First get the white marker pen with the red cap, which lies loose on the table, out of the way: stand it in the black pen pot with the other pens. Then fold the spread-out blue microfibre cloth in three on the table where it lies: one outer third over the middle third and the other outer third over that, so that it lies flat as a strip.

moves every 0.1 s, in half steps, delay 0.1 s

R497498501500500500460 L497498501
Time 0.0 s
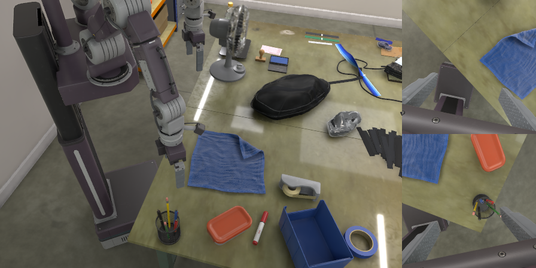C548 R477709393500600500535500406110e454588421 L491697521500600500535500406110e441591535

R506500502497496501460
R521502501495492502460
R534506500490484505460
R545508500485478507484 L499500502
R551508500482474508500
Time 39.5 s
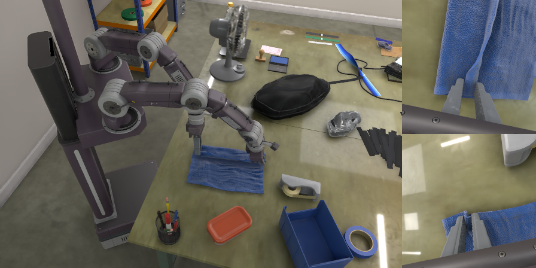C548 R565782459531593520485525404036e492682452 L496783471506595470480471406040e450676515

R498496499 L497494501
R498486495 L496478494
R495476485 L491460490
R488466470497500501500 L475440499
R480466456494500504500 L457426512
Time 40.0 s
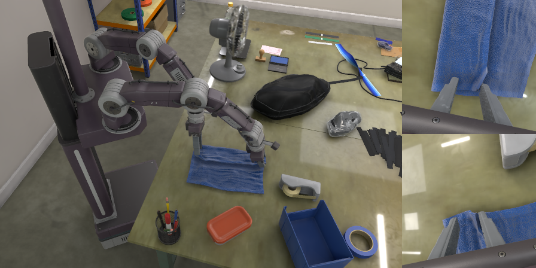C548 R565779456531593520485525404036e491678451 L494777470506595469480471406040e447669516

R474472443489502507500 L438430535500502500500
R468486431486502510500 L427442554
R466494425485502512500 L423450563
R465500423484502513500 L421452562
R466508425484500513500 L421452562
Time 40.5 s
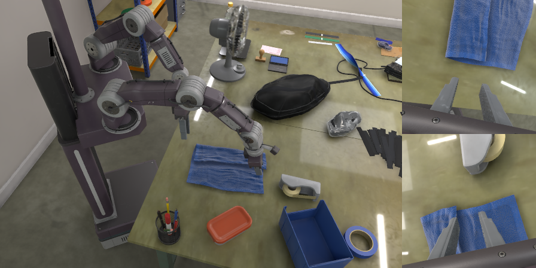C548 R558775439524597509482514403036e489675445 L478761482506595469480471407040e435645524

R468518431485500512500 L421452564
R476528449488502508500 L421454562
R483538470491502507500 L425458558
R490534486492500505500 L439466548
R496526494 L454474536
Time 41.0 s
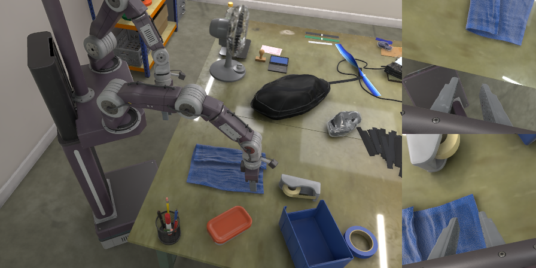C548 R552782425515599499481502402036e490682441 L458748497506595469480471407040e420630535

R498520499497500501500 L467482526
R499518502 L476488519
R499508502 L488494510
hold
hold
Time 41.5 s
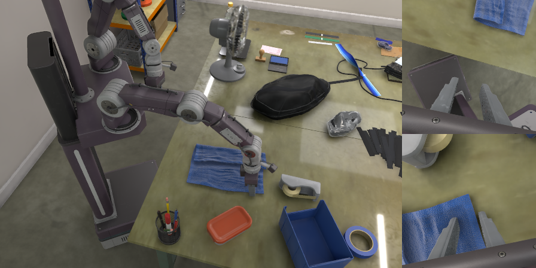C548 R552787425514599498481500402036e490685442 L452745502506595469480471407040e415628538

hold
R497500501 L497500501
R497500501498500499493
hold
R497500501500500500493
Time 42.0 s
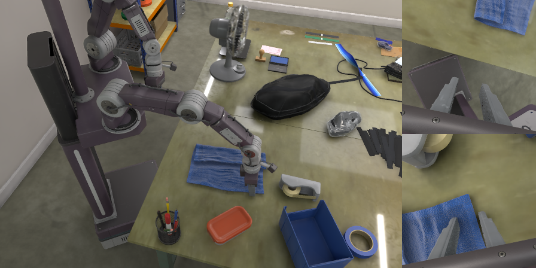C548 R551787425514599497481500402030e490685442 L452745502505595469480471406040e415628538

hold
R498500499500500500493
hold
R498500499500500500494
hold
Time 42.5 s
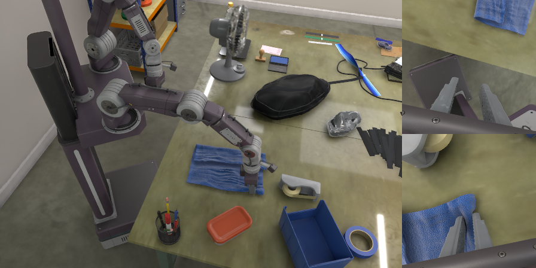C548 R551787425514599498481500402010e490685441 L452745502505595469480471406040e415628538

R497500501498500499496
hold
hold
hold
R499500502500500500497
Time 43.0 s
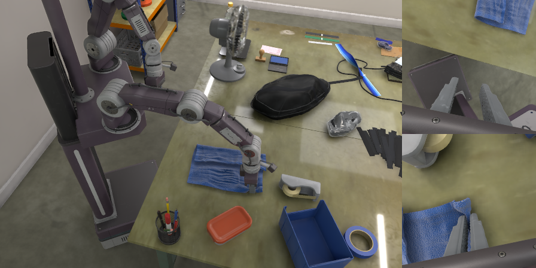C548 R551787425514599497481500402008e490685442 L452745502505595469480471406040e415628538

hold
hold
R499486502
R500470506
R500452517
